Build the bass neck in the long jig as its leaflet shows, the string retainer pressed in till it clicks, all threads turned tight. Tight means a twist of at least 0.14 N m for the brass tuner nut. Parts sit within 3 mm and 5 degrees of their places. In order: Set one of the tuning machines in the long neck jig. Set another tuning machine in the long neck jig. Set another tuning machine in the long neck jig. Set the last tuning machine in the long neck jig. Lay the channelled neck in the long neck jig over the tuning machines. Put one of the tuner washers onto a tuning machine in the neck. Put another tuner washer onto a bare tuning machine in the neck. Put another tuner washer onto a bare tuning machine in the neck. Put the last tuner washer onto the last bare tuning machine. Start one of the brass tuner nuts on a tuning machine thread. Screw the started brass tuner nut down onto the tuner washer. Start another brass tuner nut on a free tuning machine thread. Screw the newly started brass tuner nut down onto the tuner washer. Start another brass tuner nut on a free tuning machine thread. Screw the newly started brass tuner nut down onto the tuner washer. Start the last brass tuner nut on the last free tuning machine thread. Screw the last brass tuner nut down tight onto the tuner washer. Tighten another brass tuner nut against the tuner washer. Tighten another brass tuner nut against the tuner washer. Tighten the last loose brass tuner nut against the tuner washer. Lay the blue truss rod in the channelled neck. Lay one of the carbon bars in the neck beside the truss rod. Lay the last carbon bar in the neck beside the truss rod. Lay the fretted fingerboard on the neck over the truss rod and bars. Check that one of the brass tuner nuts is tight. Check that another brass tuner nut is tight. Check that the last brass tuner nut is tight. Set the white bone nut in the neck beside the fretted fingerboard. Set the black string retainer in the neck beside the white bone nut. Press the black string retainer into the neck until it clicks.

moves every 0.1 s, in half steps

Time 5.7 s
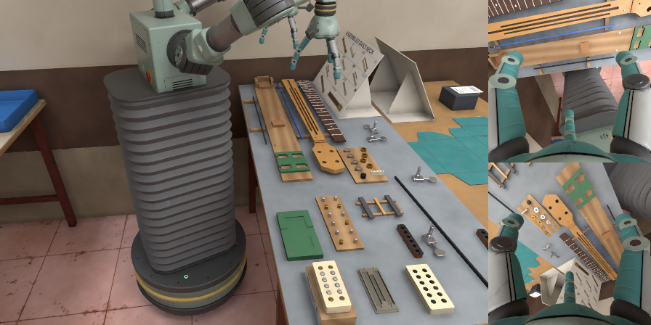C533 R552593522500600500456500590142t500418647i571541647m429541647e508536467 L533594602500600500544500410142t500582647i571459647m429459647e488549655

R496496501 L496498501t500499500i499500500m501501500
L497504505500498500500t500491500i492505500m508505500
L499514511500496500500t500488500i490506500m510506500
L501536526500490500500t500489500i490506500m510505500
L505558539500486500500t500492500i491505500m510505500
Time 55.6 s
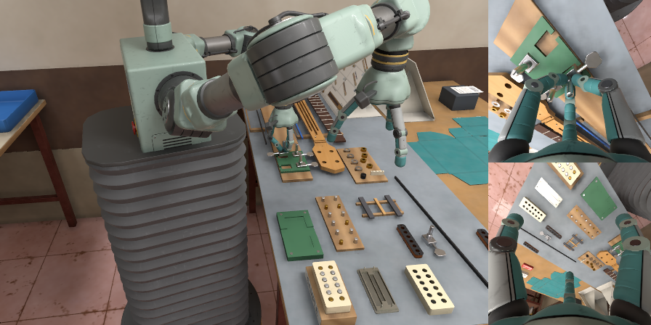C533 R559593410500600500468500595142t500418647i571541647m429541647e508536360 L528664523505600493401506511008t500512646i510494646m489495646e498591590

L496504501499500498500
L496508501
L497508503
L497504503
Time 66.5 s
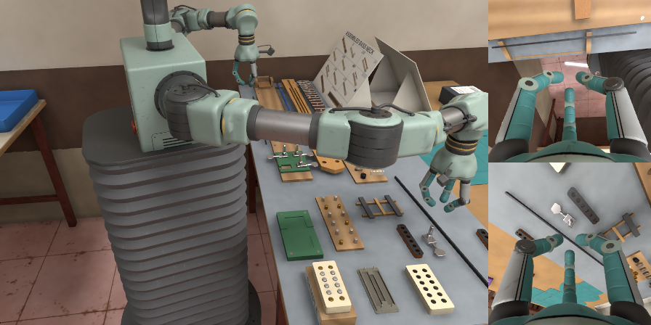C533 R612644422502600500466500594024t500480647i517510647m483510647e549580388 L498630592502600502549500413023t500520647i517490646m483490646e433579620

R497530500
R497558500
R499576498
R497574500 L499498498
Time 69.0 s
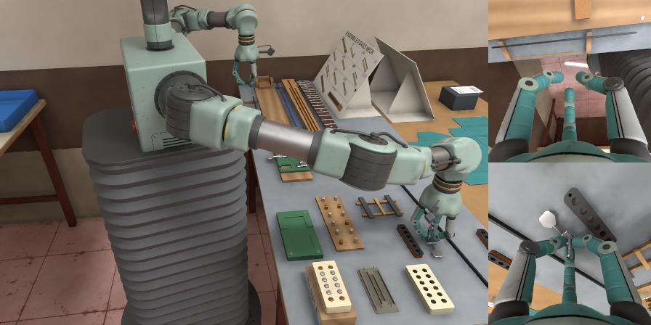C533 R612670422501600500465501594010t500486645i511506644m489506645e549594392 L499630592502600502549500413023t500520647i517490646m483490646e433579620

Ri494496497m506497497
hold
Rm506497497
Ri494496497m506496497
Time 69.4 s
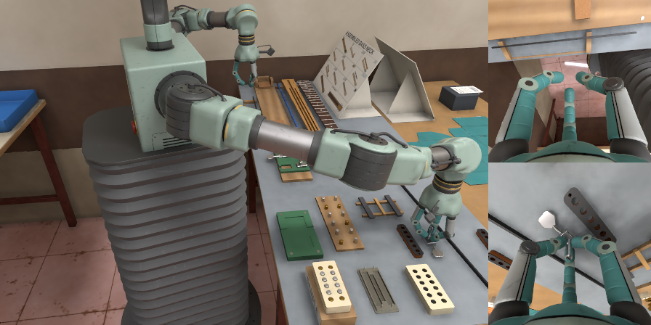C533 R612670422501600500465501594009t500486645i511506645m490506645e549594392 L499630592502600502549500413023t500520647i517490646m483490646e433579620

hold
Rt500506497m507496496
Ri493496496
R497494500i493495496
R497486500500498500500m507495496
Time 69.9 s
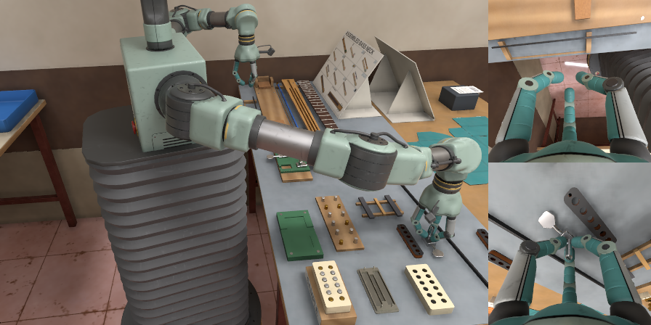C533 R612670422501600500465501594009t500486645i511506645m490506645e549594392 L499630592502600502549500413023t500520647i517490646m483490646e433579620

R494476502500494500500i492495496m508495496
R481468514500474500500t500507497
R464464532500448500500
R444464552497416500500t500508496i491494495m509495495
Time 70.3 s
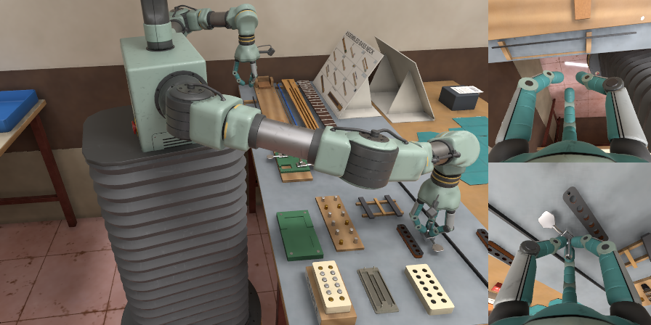C533 R610666424501600500454501589009t500486645i511505645m490506645e549592390 L499630592502600502549500413023t500520647i517490646m483490646e433579620

R432468565497396500500
R423472576497382500500m509494494
R420476579497376500500
R419478577496374501500
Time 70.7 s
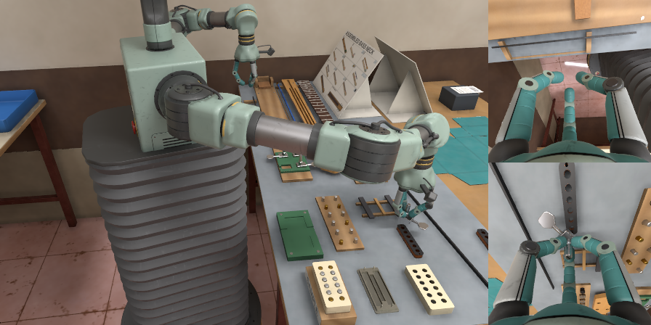C533 R598662437502600498409502542008t500486645i511505645m490505644e548587388 L498630592502600502549500413023t500520647i517490646m483490646e433579620

R419480577496376501500
R419482577494376502500
R419484577494376502500
R420484579494374502500
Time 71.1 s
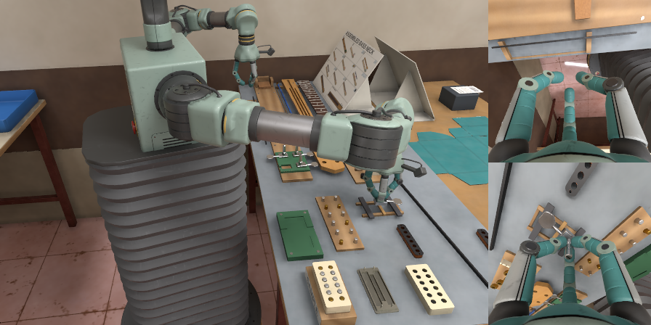C533 R585659450503600497405502470008t500486645i511505645m490505644e550582392 L499630592502600502549500413023t500520647i517490646m483490646e433579620

R419486577495374504500
R419486577495374504500
R419488577494376505500
R420488579493376504500
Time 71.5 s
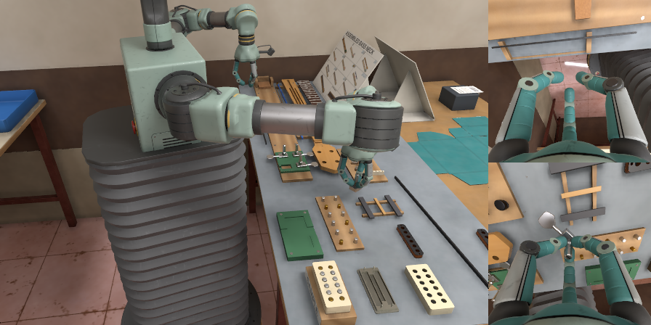C533 R571657464504600496451498413008t500486645i511505645m490505644e553578400 L498630592502600502549500413023t500520647i517490646m483490646e433579620

R420488579493376504500
R419490577494376505500
R419490577494376505500e508466591
R420494576492374507500e505468600
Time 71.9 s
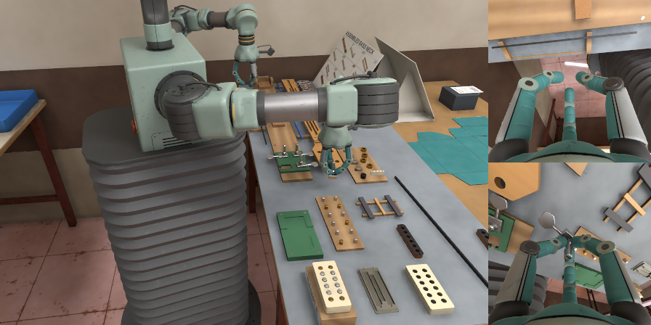C533 R557656477505600495522494403008t500486645i511505645m490505644e555573414 L498630593502600502549500413023t500520647i517490646m483490646e433579620

R420494576491374505500
R420496576490376506500
R420498576492376507500
R420502576491376508500
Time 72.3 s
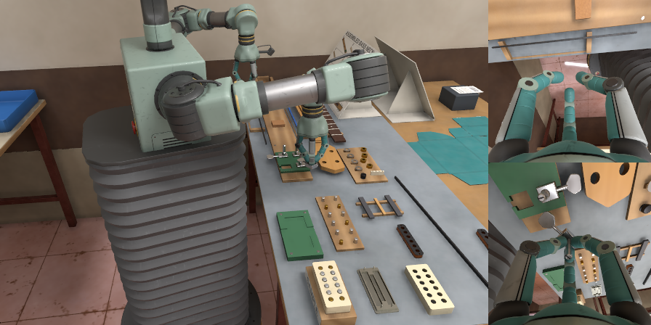C533 R546655489506600493577491437008t500486645i511505645m490505644e555568433 L498630593502600502549500413023t500520647i517490646m483490646e433579620

R420508573491376508500
R425518569491386508500
R435528560492402507500
R455534540495432504500i492494495m508494495
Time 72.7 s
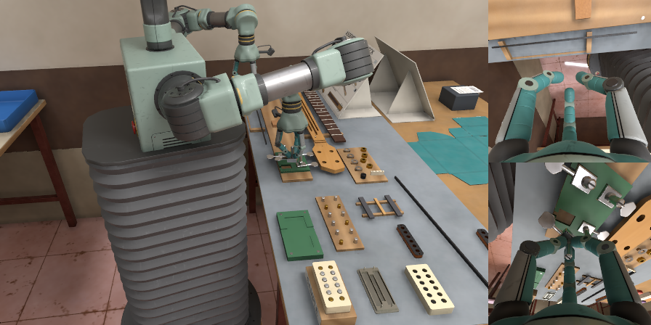C533 R532658503507599492599494509008t500486645i511505645m490505644e551566451 L498631593502600502549500413023t500520647i517490646m483490646e433579620

R475536520497462503500
R491524505
hold
hold
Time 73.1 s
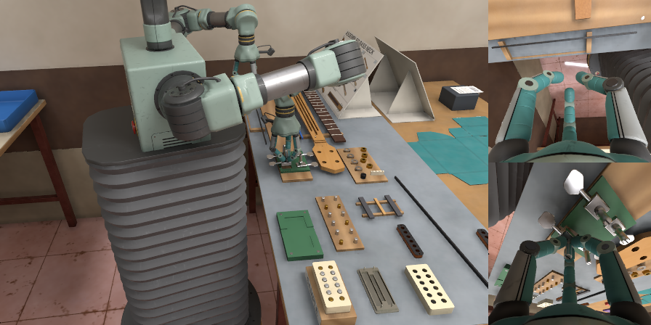C533 R529663506507599491596495526008t500486645i511505645m490505644e550569456 L498631593502600502549500413023t500520647i517490646m483490646e433579620

hold
hold
R502504496501492504500
R505510496502484509500
R506512495502484509500
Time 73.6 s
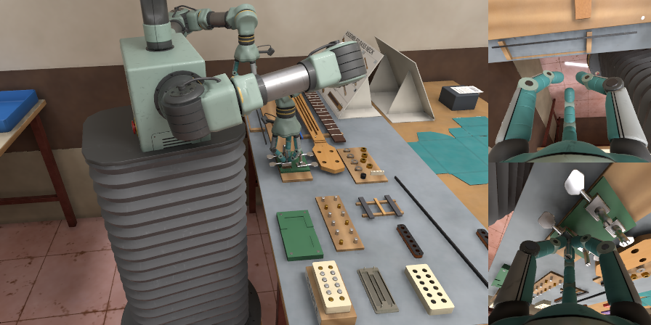C533 R529664506506599492596496528008t500486645i511505645m490505644e551570455 L498630593502600502549500413023t500520647i517490646m483490646e433579620

R502508496
R497504497
R494500500
R493498501
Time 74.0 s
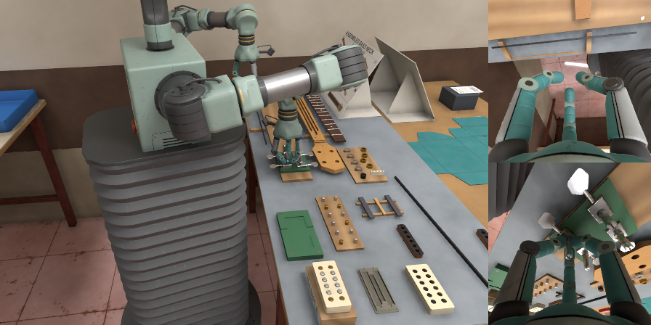C533 R529666506504600493594499533008t500486645i511505645m490505644e551571454 L499630593502600502549500413023t500520647i517490646m483490646e433579620

hold
R497500500503500503500
R500500497505500506500m507493495
R502502493508500509500
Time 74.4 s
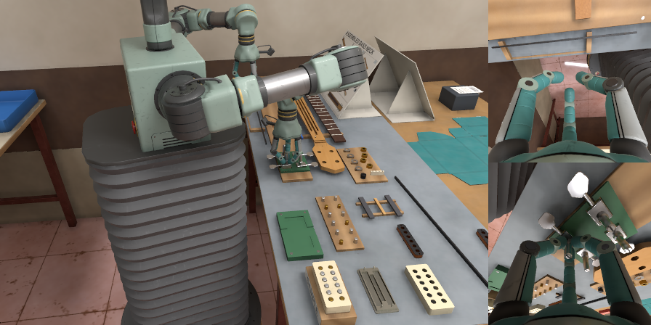C533 R529666507502600494594500533008t500486645i511505645m490505644e551572454 L498631593502600502549500413023t500520647i517490646m483490646e433579620

R503502492509500508500
R502502493509500508500
R503502495509500508500
R502502496
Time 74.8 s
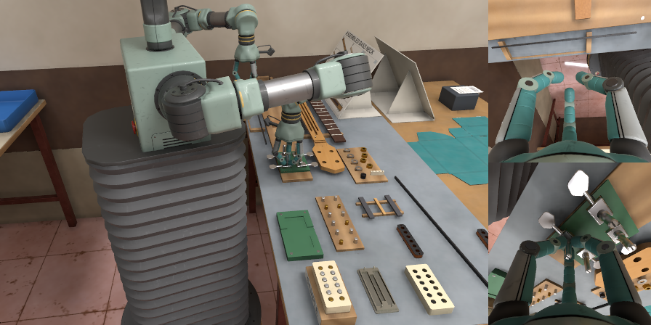C533 R529667506498600499594503534008t500486645i511505645m490505644e553574449 L498630593502600502549500413023t500520647i517490646m483490646e433579620

R502504496t500507497i494496497m506495497
Rt500502499i498498499m502498499
R497502497t500499500i501500500m499500500
R497500497t500498500i502501500m498501500
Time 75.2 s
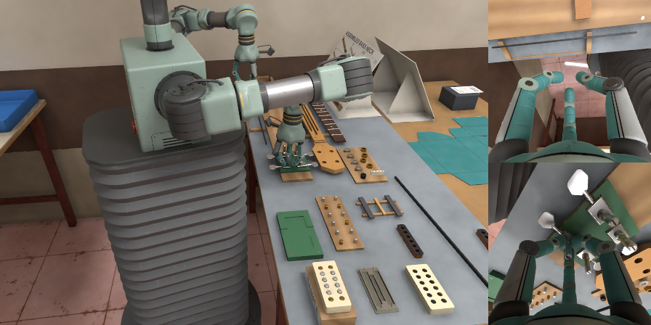C533 R530667506496600501594503533011t500485646i512505645m489505645e554575447 L498630593502600502549500413023t500520647i517490646m483490646e433579620

Rt500497500i503502500m497502500
Rm498501500
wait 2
Rm499501500
Rt500498500m498501500
hold
Rm499500500
Rm500500501
Ri501501500m501500500
hold
Rt500501500i501500500
Ri500499500
Rt500502500
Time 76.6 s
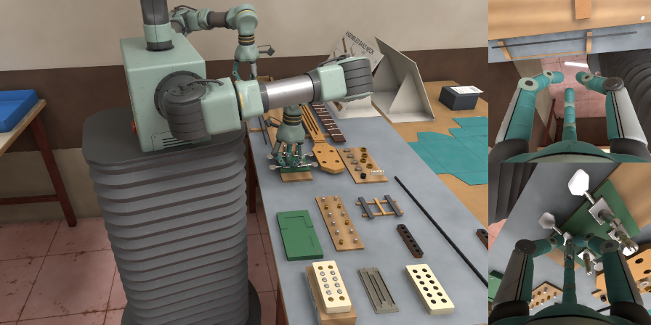C533 R530668506496600500594503533017t500482645i515507645m487507644e554575447 L498630593502600502549500413023t500520647i517490646m483490646e433579620

R499492498 L504500499500496500500t500508500i508495500m493496500
R499482498 L516504500500490500500t500517500i515491500m485492500
R500468497i500501500m499500500 L540516502500478500500t500523500i521488500m479488500
R500456497t500498501i501502501m497502501 L568528504502462499500t500520500i518490500m482490500
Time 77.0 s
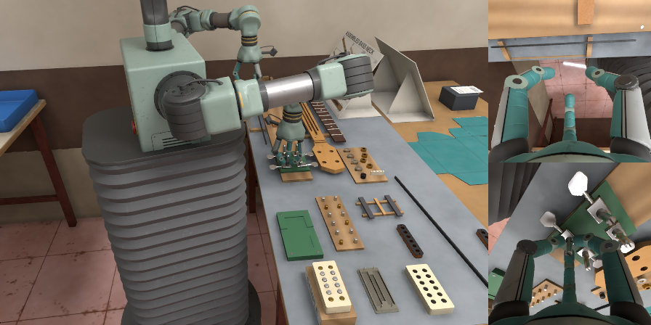C533 R529665506496600501594503534016t500483645i515506645m487507644e554574447 L501632593502600502553500415054t500536647i530483647m470483647e436580620

R504446486500506500500i502503502m497502502 L597542510502444499500
R508436469500516500500t500498501m497502502 L621552510500430497500
R518428439500534500500t500498501i502502501 L635560514499422498500
R529426405498554501500 L639566513499418498500i501499500
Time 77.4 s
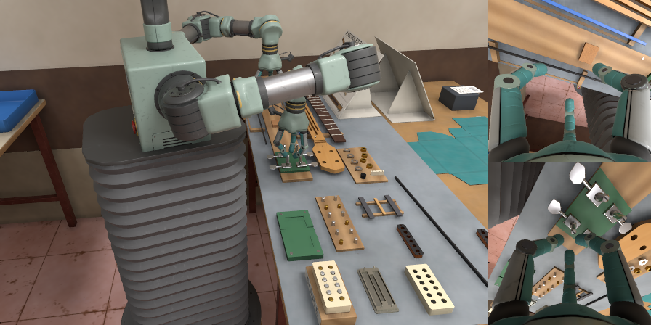C533 R532654500497600501597503522022t500481647i517509647m483509646e554567441 L523642596501600502584500446079t500548647i541477646m459477646e453584617

R537430379497568500500t500499500m499501500 L639568513500418497500
R540436364497576500500 L638570514502418496500
R540440358496580498500 L628570512502424496500
R542446357496582498500 L613570513500432497500
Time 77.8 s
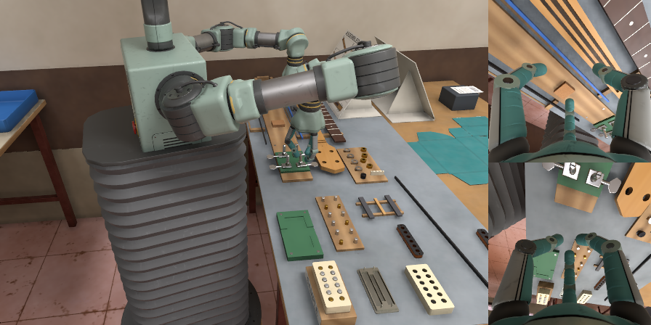C533 R539643477497600501597503478024t500480647i517510647m483510646e553560416 L546654598501600502599499490079t500548647i541476646m459477646e473592609

R542450357496582498500 L583562509500450497500
R542454357497582500500 L549552507502470499500
R543456355497582500500 L521534503502486499500
R542458354497582500500 L506516500
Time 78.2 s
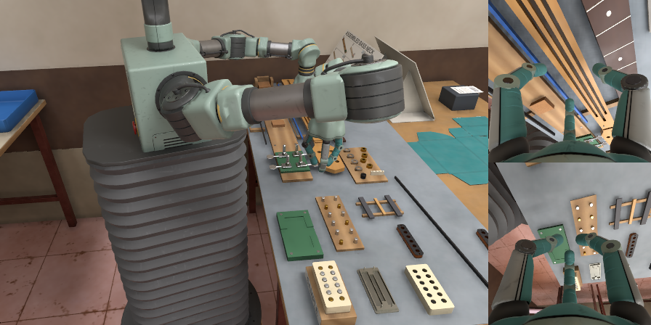C533 R545637456498600501579502439024t500480647i517510647m483510646e544558388 L555663599501600502600499508079t500548647i541476646m459477646e484598601

R543462353497582497500
R545466354497584497500
R543472361497580497500
R539478375497574500500
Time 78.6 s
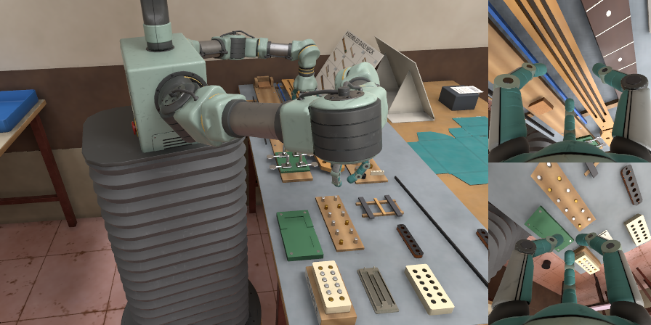C533 R554630428499600501536501407024t500480647i517510647m483510646e529561365 L555663599501600503600499508079t500548647i541476646m459477646e484598601

R530488398497558500500
R523496429497542500500
R512502460499524498500
R505502482
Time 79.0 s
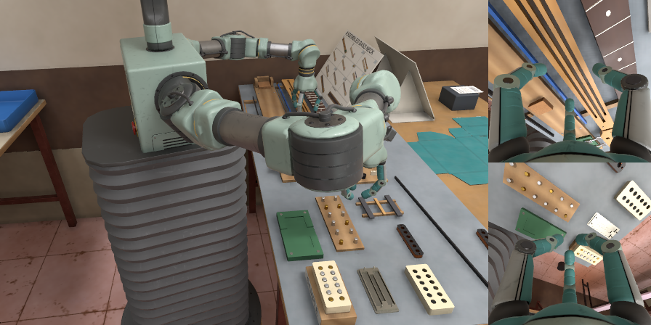C533 R558630416499600501512501401024t500480647i517510647m483510646e521566356 L556663599501600503600499508079t500548647i541476646m459477646e484598601

hold
hold
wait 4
R497496503 L496498501
hold
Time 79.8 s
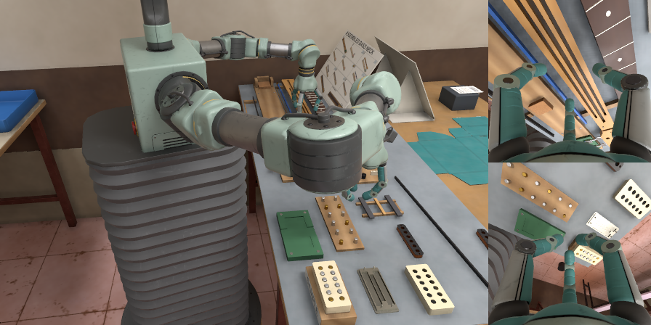C533 R558630416500600501511501401024t500480647i517510647m483510646e521566355 L556663599501600503600499508079t500548647i541476646m459477646e484598601

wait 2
L497496500
hold
L497504500
L499520498496500501500
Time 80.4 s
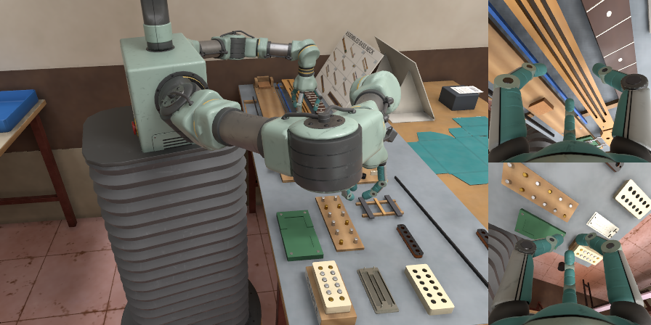C533 R558630416500600501512501401024t500480647i517510647m483510646e521566355 L555664599501600503600499508079t500548647i541476646m459477646e484598601

L499532498
L500538497496500501500
L499530498
L497518500
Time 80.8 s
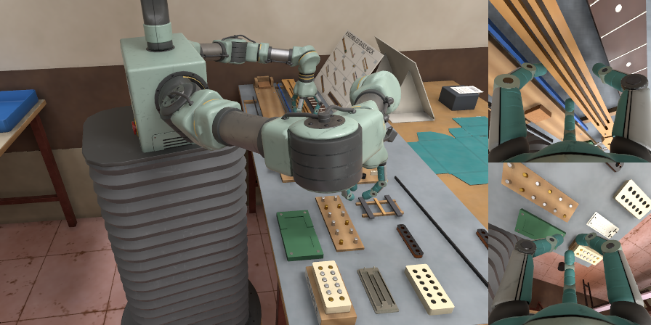C533 R558630416500600501512501401024t500480647i517510647m483510646e521566355 L556670599500600500600500508079t500548647i541476646m459477646e485602600

hold
hold
Lt500491500i493504500m507504500
Lt500488500i490506500m510506500
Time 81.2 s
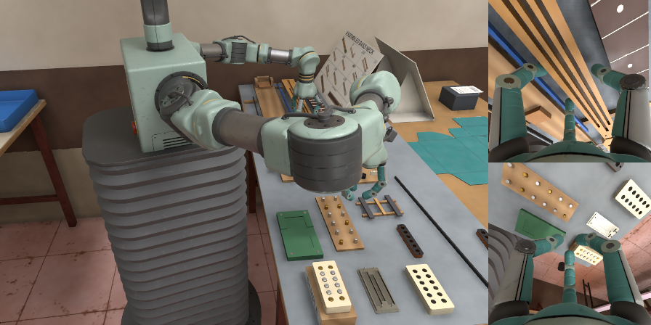C533 R558630416500600501512501401024t500480647i517510647m483510646e521566355 L555670599500600500600500508071t500543647i538478647m462478646e485602600

Lt500488499i490506500m510506500
Lt500493498i493505498m507504498
Lt500478492i476516490m524515490
Lt500464484i462525477m538524477
